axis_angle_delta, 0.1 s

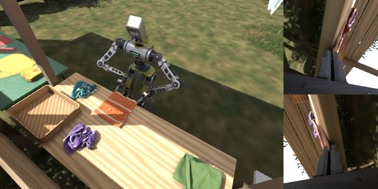R 366 -66 806, 96 13 -24, -24 0 -97, 3. L 365 204 806, 91 -34 -23, 25 0 97, 3. Base. Camera 1120 651 1936, -58 -31 -75, -53 85 6

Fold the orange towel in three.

right position: 0.0 0.0 0.1; rotation: 0.04 1.00 0.01 0.6; gripper: 0.4
left position: 0.0 0.0 0.0; rotation: 0.06 1.00 0.00 0.6; gripper: 0.4
base: 0.0 0.0 0.0
